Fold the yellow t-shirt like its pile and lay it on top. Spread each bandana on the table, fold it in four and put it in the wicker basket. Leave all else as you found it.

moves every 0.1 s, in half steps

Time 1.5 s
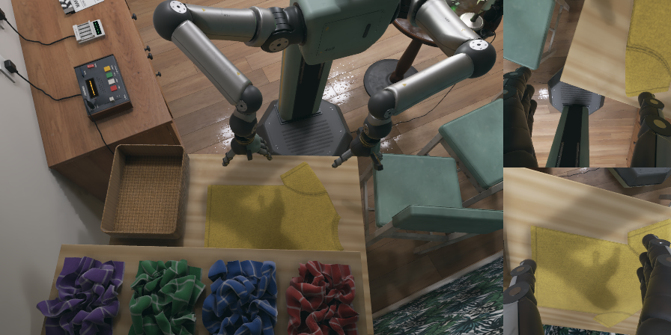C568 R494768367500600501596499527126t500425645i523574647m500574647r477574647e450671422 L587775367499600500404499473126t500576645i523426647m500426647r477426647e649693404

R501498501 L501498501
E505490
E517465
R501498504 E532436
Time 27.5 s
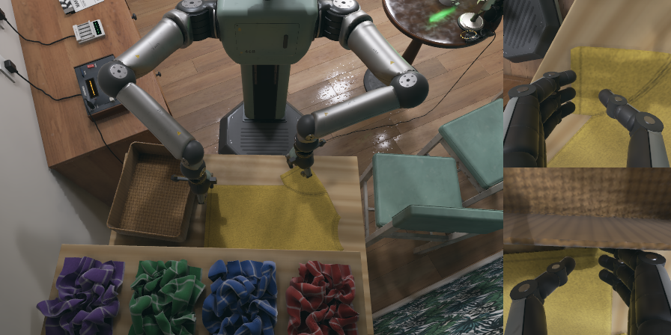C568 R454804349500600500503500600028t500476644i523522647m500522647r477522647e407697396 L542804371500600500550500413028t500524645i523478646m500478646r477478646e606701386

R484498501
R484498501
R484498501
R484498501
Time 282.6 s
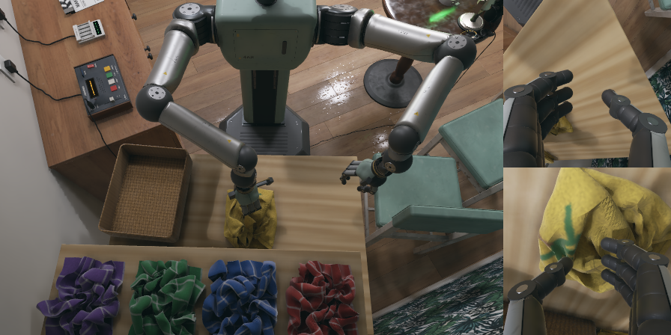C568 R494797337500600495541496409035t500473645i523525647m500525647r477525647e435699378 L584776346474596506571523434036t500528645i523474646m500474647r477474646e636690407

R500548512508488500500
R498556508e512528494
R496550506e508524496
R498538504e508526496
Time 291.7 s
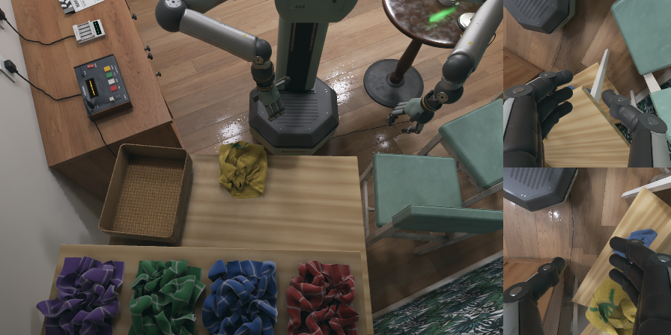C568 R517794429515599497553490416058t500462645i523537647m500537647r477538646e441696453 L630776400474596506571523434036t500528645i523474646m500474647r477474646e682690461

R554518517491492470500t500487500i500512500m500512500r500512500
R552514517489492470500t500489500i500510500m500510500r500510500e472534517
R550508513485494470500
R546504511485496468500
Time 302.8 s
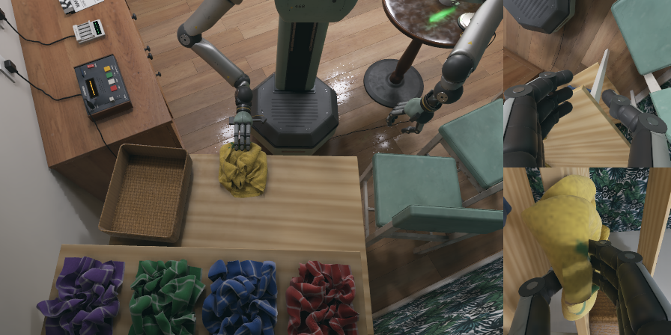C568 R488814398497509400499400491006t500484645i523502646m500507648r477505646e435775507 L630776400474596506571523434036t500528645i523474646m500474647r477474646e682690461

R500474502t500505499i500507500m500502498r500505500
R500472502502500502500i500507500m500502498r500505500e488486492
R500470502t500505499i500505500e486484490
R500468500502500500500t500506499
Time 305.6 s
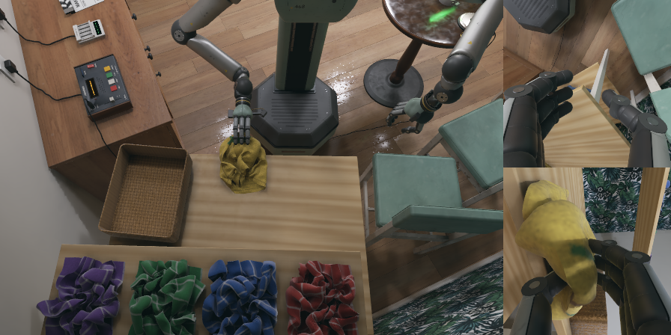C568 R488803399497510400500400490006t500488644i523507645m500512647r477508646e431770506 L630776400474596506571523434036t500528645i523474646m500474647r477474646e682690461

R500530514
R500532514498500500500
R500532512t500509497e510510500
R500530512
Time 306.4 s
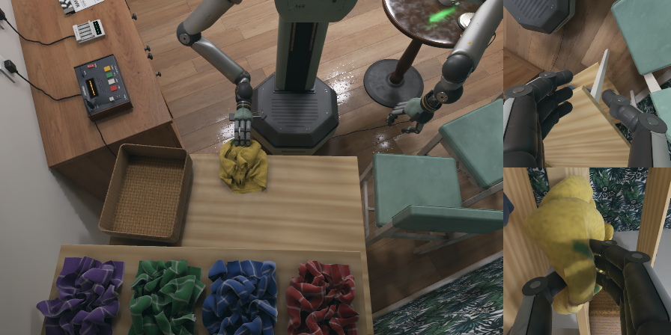C568 R488815403497508400500400492006t500488645i523507646m500512647r477508646e435774508 L630776400474596506571523434036t500528645i523474646m500474647r477474646e682690461

Rt500506497m500494498
Rt500506498i500499500
Rr500498499
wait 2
R500498498
R500498494t500505498m500495499
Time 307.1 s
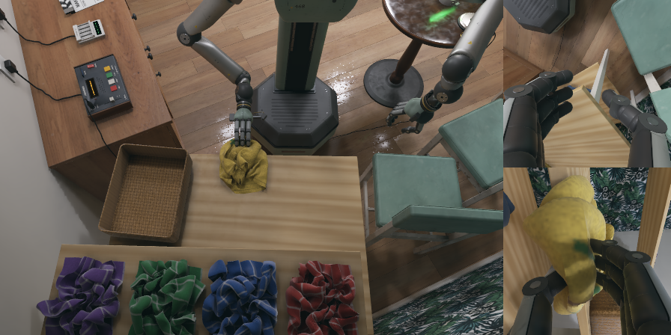C568 R488815402497508400500400492006t500488645i523508646m500512647r477509646e435774508 L630776400474596506571523434036t500528645i523474646m500474647r477474646e682690461

R498498490
R498498490
R500496490t500504498
R500496490i500499500r500499500
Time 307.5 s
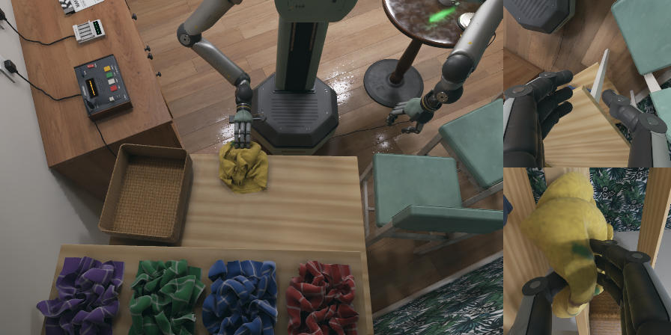C568 R488815400497508400500400492007t500488645i523508646m500512647r477508646e435775507 L630776400474596506571523434036t500528645i523474646m500474647r477474646e682690461

R500498490
R500498492
hold
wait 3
R500500502t500503499i500500499m500497499r500499500
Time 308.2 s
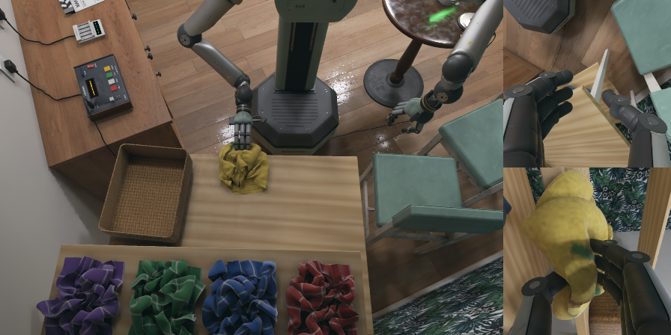C568 R488815398497508400500400491007t500487645i523508646m500512647r477509646e435775506 L630776400474596506571523434036t500528645i523474646m500474647r477474646e682690461

Rt500490501i500513502m500510501r500512502
R500502502t500471502i500530502m500525501r500530502
Rt500464500i500536501m500532500r500537500
R500502502t500467499
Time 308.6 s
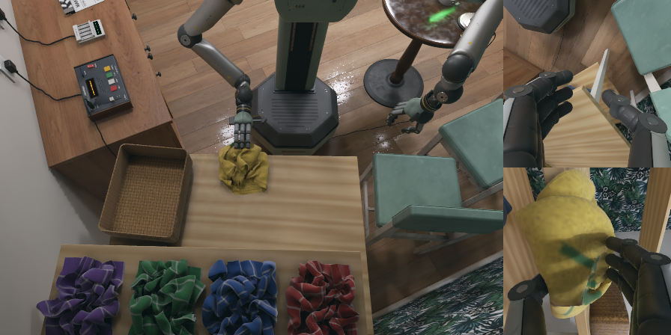C568 R488815398497508400500400492045t500468647i523531649m500531649r477531649e436775507 L630776400474596506571523434036t500528645i523474646m500474647r477474646e682690461

R500502502i500520498m500520498r500520498
R500504502
hold
R498502502
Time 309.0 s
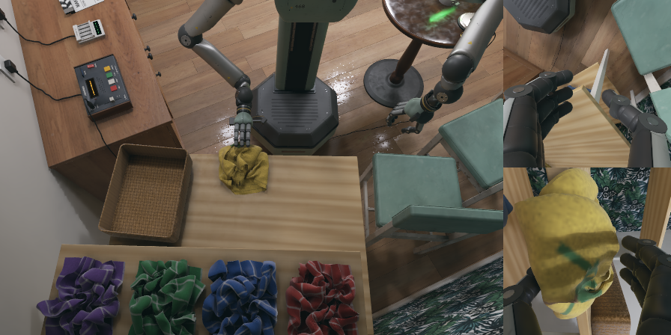C568 R488816399497508400500400492084t500448645i523550647m500550647r477551647e436775507 L630776400474596506571523434036t500528645i523474646m500474647r477474646e682690461

R498502502
R500502502
R500502502
R500502502
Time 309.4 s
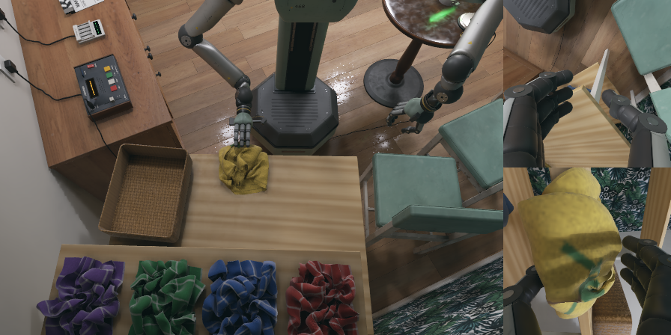C568 R488817399497509400500400491085t500447645i523551647m500550647r477551647e436776507 L630776400474596506571523434036t500528645i523474646m500474647r477474646e682690461

R500502502
hold
R500502504
hold
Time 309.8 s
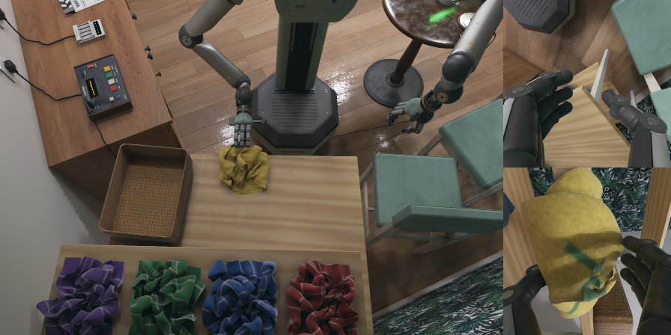C568 R488818399497509400500400491085t500447645i523551647m500550647r477551647e437776507 L630776400474596506571523434036t500528645i523474646m500474647r477474646e682690461

R500502502
R498502502
R498502502
R500502502
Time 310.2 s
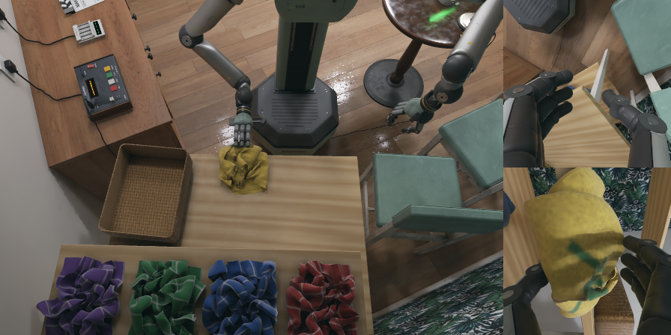C568 R488819399497508400500400492085t500447645i523551647m500550647r477551647e437776507 L630776400474596506571523434036t500528645i523474646m500474647r477474646e682690461

R500502502
R500502502
R500502504
R498502514500498500500
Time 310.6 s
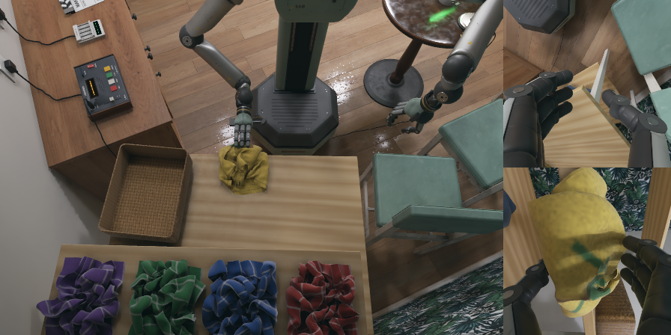C568 R488819400497508400500400492085t500447645i523551647m500550647r477551647e437777507 L630776400474596506571523434036t500528645i523474646m500474647r477474646e682690461

R497500528500496500500
R493500540500492500500
R489502548500490500500e472472515
R487502546500488500500
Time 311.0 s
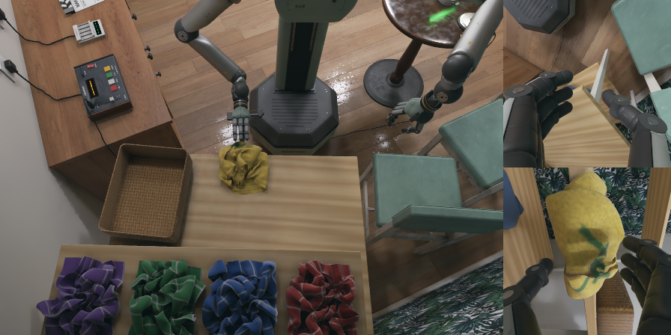C568 R486820407502509400501400491085t500447645i523551647m500550647r477551647e433772511 L630776400474596506571523434036t500528645i523474646m500474647r477474646e682690461

R483500538500488500500
R479498533500486500500
R475498531500482500500
R471500529500482500500
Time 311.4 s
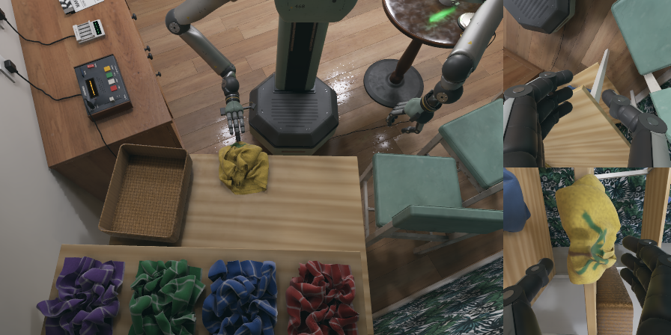C568 R481820415515509402502400491085t500447645i523551647m500550647r477551647e426763513 L629776400474596506571523434036t500528645i523474646m500474647r477474646e682690461

R467500525498482500500
R464498521498482500500
R462496517500482500500
R466496511500486500500
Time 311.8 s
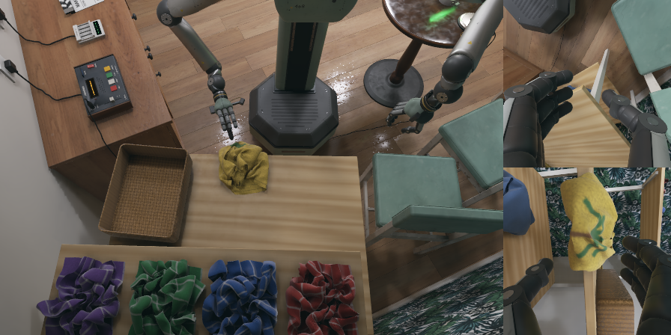C568 R474819420528509404503400492085t500447645i523551647m500550647r477551647e420754515 L629776400474596506571523434036t500528645i523474646m500474647r477474646e682690461

R476498507500490500500
R486498502
R496498502500498500500
R500498502
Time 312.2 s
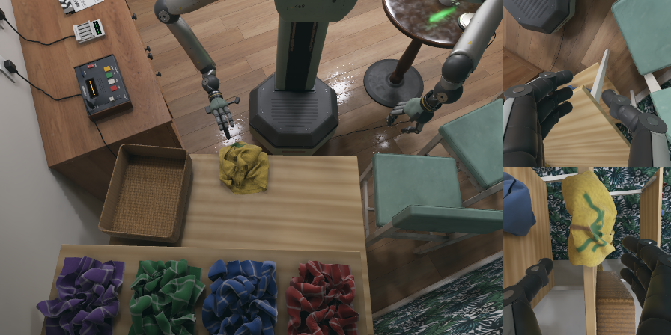C568 R471819420531509405503400492085t500447645i523551647m500550647r477551647e418750515 L629776400474596506571523434036t500528645i523474646m500474647r477474646e682690461

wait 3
R502498500
hold
R502498500
hold
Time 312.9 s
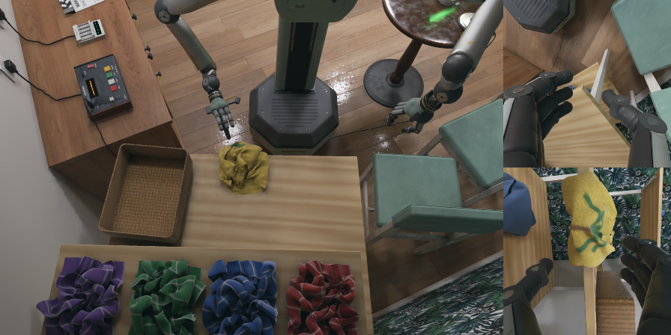C568 R472819420531509405503400492085t500447645i523551647m500550647r477551647e418750515 L629776400474596506571523434036t500528645i523474646m500474647r477474646e682690461

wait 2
R502498500 B500499500
R504498500 B500498500
R506498500 B499497500
R508500500 B499496500
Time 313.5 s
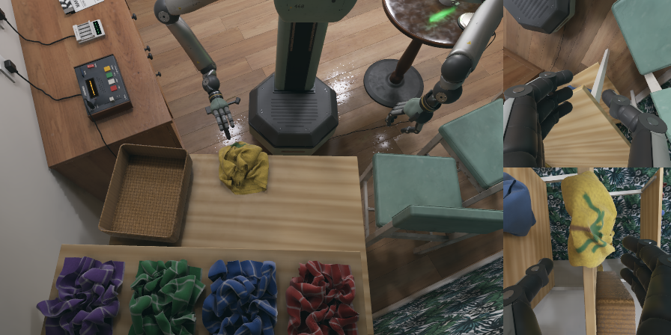C568 R472819420531509405503400492085t500447645i523551647m500550647r477551647e418751515 L629776400474596506571523434036t500528645i523474646m500474647r477474646e681690461

R512498500 B499494500
R514498498 B498493500
R514500496 B498492500
R518498498 B498491500
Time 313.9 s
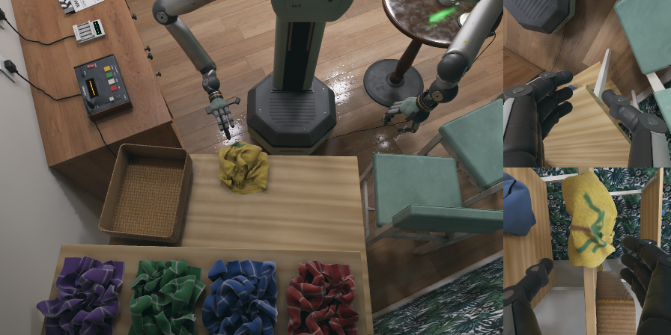C568 R472819420531509405503400492085t500447645i523551647m500550647r477551647e416752515 L626776401474596506571523434036t500528645i523474646m500474647r477474646e678690462

R520498496 B497490500
R522498495 B497489500
R524498495 B497488500
R526498495 B497487501
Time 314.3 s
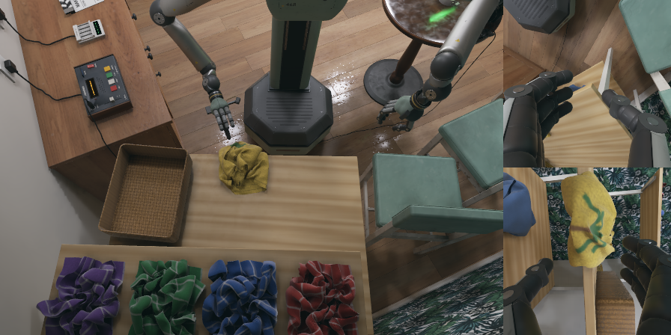C568 R472819420531509405503400492085t500447645i523551647m500550647r477551647e412755516 L621776402474596506571523434036t500528645i523474646m500474647r477474646e673690463

R526500495 B497486501
R528500493 B497486500
R530498493 B496485500
R530498493 B496484500
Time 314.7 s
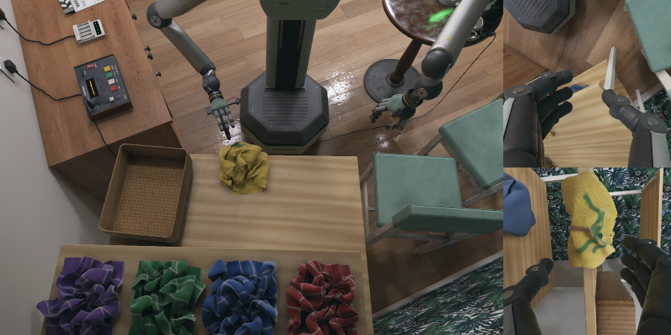C568 R472819419531509405503400492085t500447645i523551647m500550647r477551647e408758517 L615776404474596506572523434036t500528645i523474646m500474647r477474646e667690465

R530498495 B496484500
R530498493e512518486 B496484500
R530498493 B496484500
R532498493 B496484500
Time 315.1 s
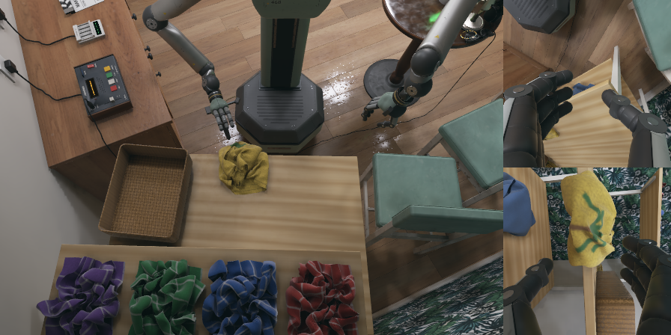C568 R472819420531509405503400492085t500447645i523551647m500550647r477551647e403762517 L608776406474596506572523434036t500528645i523474646m500474647r477474646e660690467

R532498493 B496484500
R532498493 B496484501
R530498493 B496485501
R530498493 B496485500
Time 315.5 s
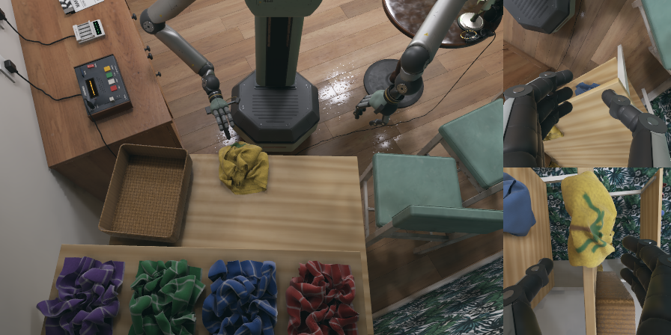C568 R472819420532509406503400492085t500447645i523551647m500550647r477551647e399766517 L602776408474596505572523434036t500528645i523474646m500474647r477474646e653690470

R528498493 B496485500
R528500493 B496486500
R526498495 B497486500
R526498495 B497487500
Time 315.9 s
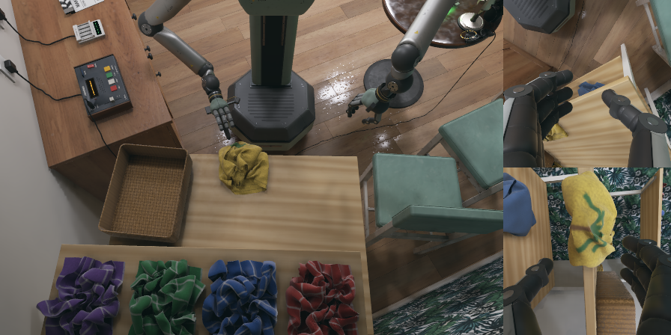C568 R471819420532509406503400491085t500447645i523551647m500550647r477551647e396770518 L595776410474596505572523434036t500528645i523474646m500474647r477474646e647690471

R524498493 B497488500
R520498496 B497489500
R520498498 B497490501
R516498498 B498491501
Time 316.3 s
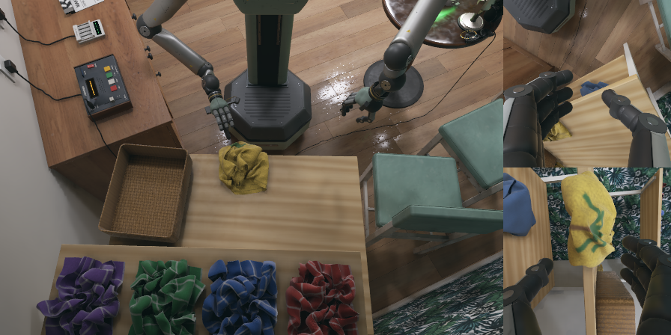C568 R472819420532509406503400491085t500447645i523551647m500550647r477551647e394773518 L590776412474596505572523434036t500528645i523474646m500474647r477474646e642690473

R516498498 B498492500
R514500498 B498493500
R510498498 B499495500
R508498500e506504490 B499496500
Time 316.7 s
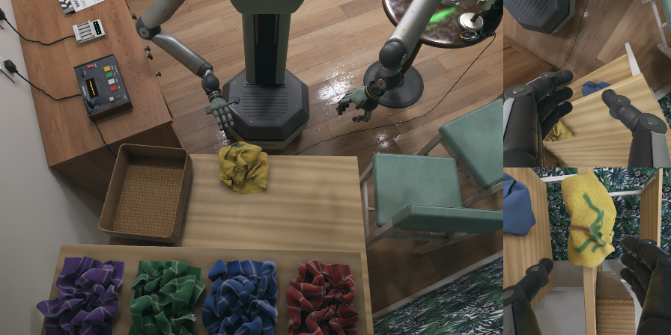C568 R471819420532509406503400492085t500447645i523551647m500550647r477551647e392775518 L587776413474596505572523434036t500528645i523474646m500474647r477474646e639690474

R506500500 B499497500
hold
hold
R502498500
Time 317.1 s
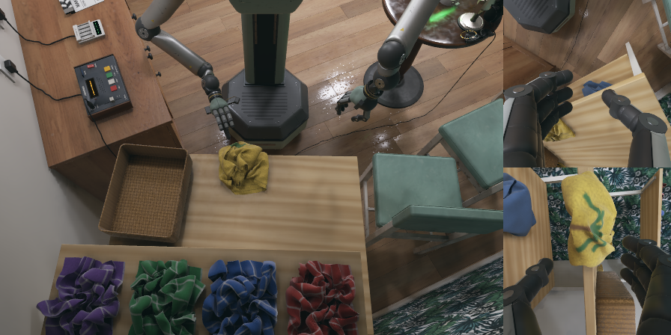C568 R471820420532509406503400491085t500447645i523551647m500550647r477551647e392775517 L586776413474596505572523434036t500528645i523474646m500474647r477474646e638690474

hold
R500498502
hold
hold
L492502502500496504500t500501500i500499500m500499500r500499500
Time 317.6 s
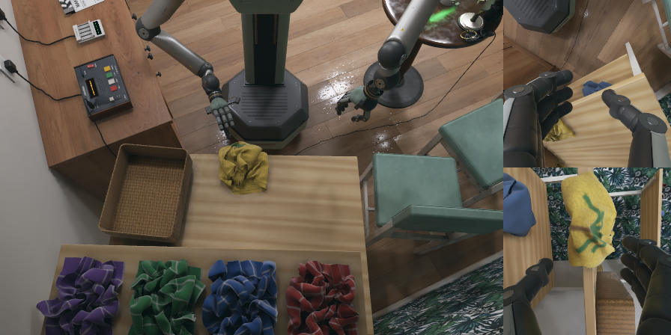C568 R472819420532509406503400491085t500447645i523551647m500550647r477551647e392775517 L586776413474596505572523435036t500528645i523474646m500474647r477474646e638690474

Rt500497500i500504500m500504500r500503500 L484508502498492508500t500504500i500495500m500495500r500495500
R498500502t500493500i500507500m500507500r500507500 L474516504498490512500t500508500i500492500m500492500r500492500
R496500502t500490500i500510500m500510500r500510500 L466522505498486516500t500511500i500489500m500489500r500489500
R494500502500498500500t500490500i500509500m500510500r500509500 L458526505496482520500t500512500i500489500m500488500r500488500
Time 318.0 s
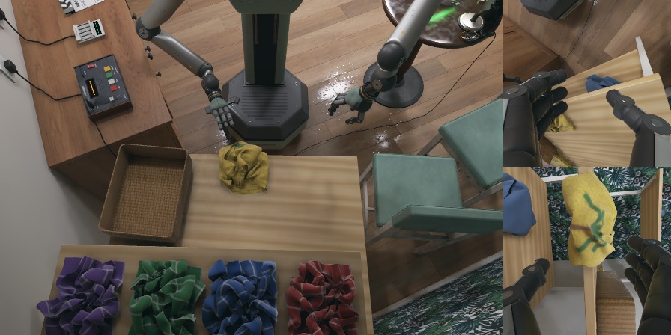C568 R471820420532509406503400491099t500441645i523558647m500558647r477559647e392775517 L580780413464593501575530441052t500535645i523466647m500466647r477466647e641695476

L454528505496478522500t500513500i500488500m500488500r500488500
R496500502 L450530505496478524500t500513500i500488500m500488500r500488500
R494500502500498500500 L450530507495478526500t500513500i500488500m500488500r500488500
R494500502 L450528509495476526500t500513500i500488500m500488500r500488500
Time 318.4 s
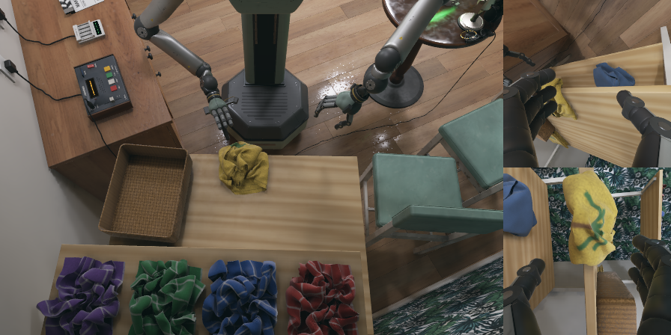C568 R470820420533509406503400491109t500436645i523562647m500563647r477562647e391774517 L570786413450586493577541452076t500547645i523454647m500454647r477454647e646704480

R494500504 L450528509497476526500t500513500i500488500m500488500r500488500
R494502504500498500500 L448528509497478526500t500513500i500488500m500488500r500488500
L448528511497476526500t500510500i500490500m500491500r500491500e508530516
R496500502 L450526509497476526500
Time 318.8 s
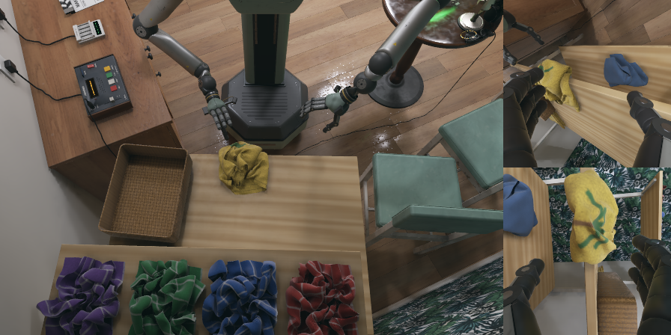C568 R469820420534509406503400491110t500436645i523562647m500563647r477562647e390773517 L557793415436574480575556466105t500562645i523439647m500439647r477439647e649711484

R494500502498498500500 L452526511497476526500
R494500502 L450528511495476526500
R494500502500498500500 L450526509495476526500
L452526509497474526500
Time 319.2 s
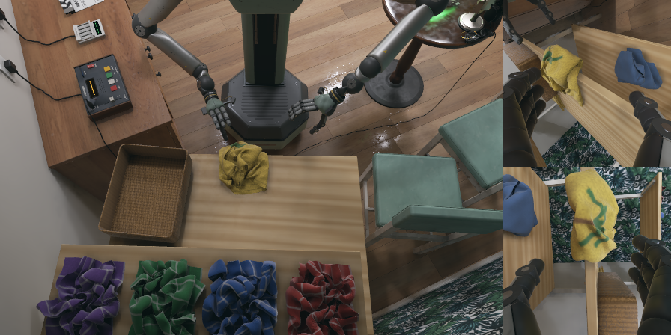C568 R468821421535509407503400492110t500436645i523562647m500563647r477562647e389772518 L548798416428562467569568477108t500564645i523437647m500438647r477438647e650719486

R496500502 L452526511497474526500
R494500504500498500500 L452524511497474526500t500501500
R494500504 L452524509497474526500
R496500502 L454524509498474524500e476552476
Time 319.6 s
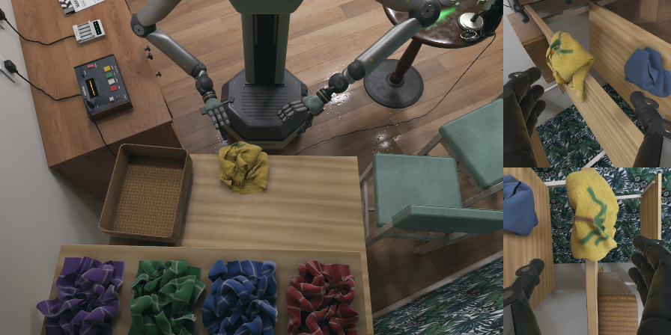C568 R467821421536509407503400492110t500436645i523562647m500563647r477562647e388771518 L536805418426545450557582490109t500565645i523437647m500438647r477438647e647729483

R496500502500498500500 L456526509498474524500e472556475
R494500502 L456526509497474526500e466570477
R494502502 L456526509497474526500e460580481
R496500502500498500500 L458526509498472524500e452584483
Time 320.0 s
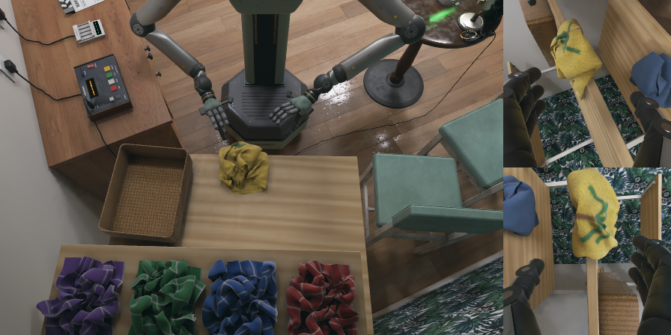C568 R466821421537509408503400492110t500436645i523562647m500563647r477562647e388770518 L527810418430531436541591499109t500565645i523437647m500438647r477438647e640743478

R494500502 L460526509498472524500e446586487
R494500502498498500500 L460526509496474524500
R496500502 L460526509496474524500
R496500502 L460528509498472524500
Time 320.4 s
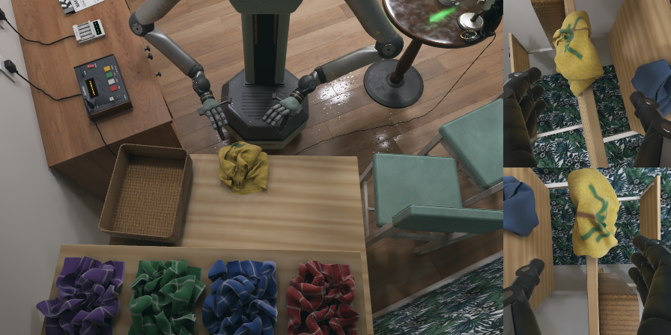C568 R465822421539509408504400492110t500436645i523562647m500563647r477562647e387770518 L518816420440518422523597505109t500565645i523437647m500438647r477438647e628762477

R496500504500498500500 L462528509498472522500
R496500504 L466524509500474520500
R498500502 L472520507500478518500
L480516506498484514500
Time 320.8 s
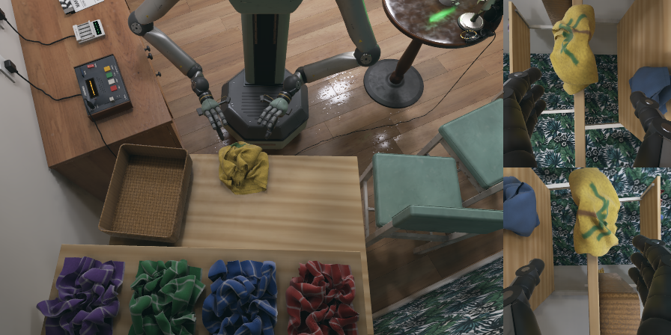C568 R464822422539509408504400492110t500436645i523562647m500563647r477562647e386769518 L512821421452510413507599508109t500565645i523437647m500438647r477438647e613779482

R500498500 L488510506498488508500
L494504504500494504500
R500498502 L498500502
hold
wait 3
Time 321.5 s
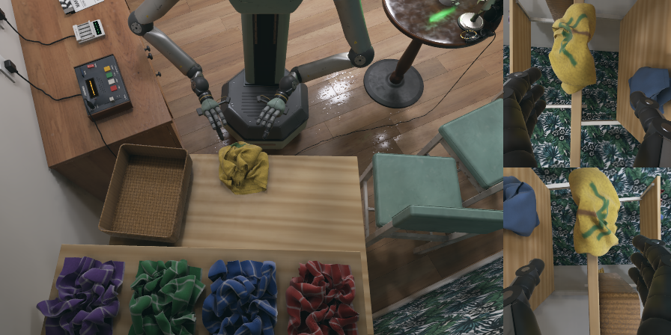C568 R464822422539509408504400492110t500436645i523562647m500563647r477562647e386769518 L511822421455509411504600508109t500565645i523437647m500438647r477438647e608783484

L502498500
hold
L502500500
hold
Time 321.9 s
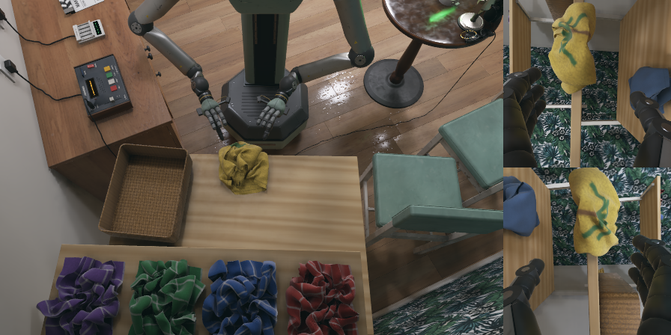C568 R464822422539509408504400492110t500436645i523562647m500563647r477562647e386769518 L511822421455509411504600508109t500565645i523437647m500438647r477438647e608783484

hold
hold
R504498492 L498496492e494496488
R508496482 L492494480
R511496472 L487494468
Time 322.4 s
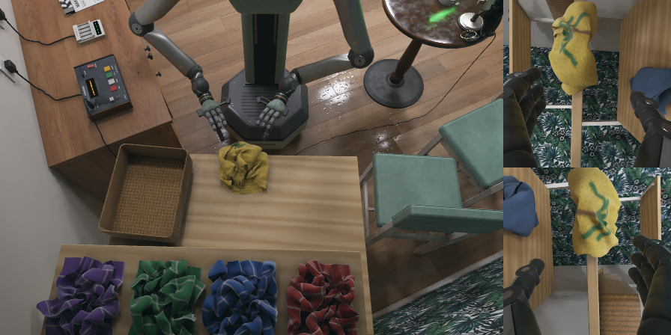C568 R465822419539508408503400492110t500436645i523562647m500563647r477562647e387769517 L510822419455509411504600508109t500565645i523437647m500438647r477438647e607782482

R515496464 L487494460
R515496460 L487494458
R513496460 L487494458
R511496460 L487494456e484490476
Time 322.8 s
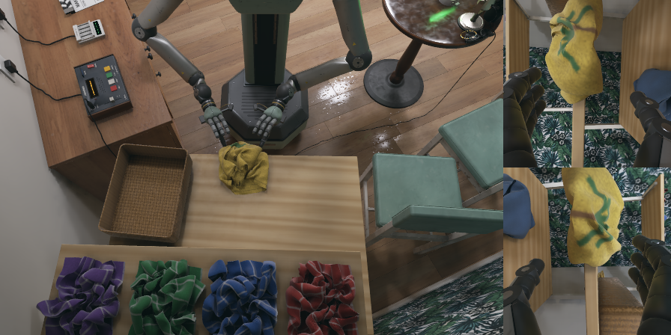C568 R467822410539508408504400492110t500436645i523562647m500563647r477562647e390772513 L507821409455509411504600508109t500565645i523437647m500438647r477438647e604781479

R511498460 L489496454e484490474
R509498458 L489498456e484492478
R509498458 L491500456e484492482
R507496460 L493498456e486492482
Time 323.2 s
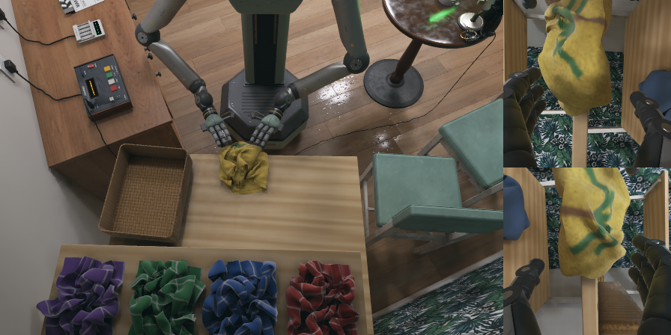C568 R469822401539508408503400492110t500436645i523562647m500563647r477562647e393774508 L504821399455509411504600508109t500565645i523437647m500438647r477438647e601779474

R507498462 L493496456e486492482
R507498468 L495498464
R506498478 L500498476
R504496490 L500498490
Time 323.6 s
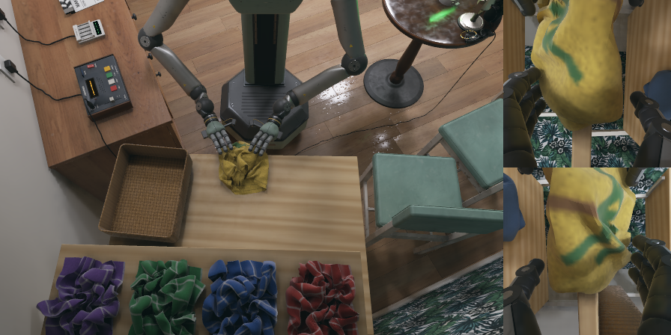C568 R471822393539508408503400492110t500436645i523562647m500563647r477562647e396775504 L503821391455509411504600508109t500565645i523437647m500438647r477438647e598778471

hold
R500498502
L502498500
Rt500503500i500499500m500499500 Lt500498500i500501500m500501500r500501500
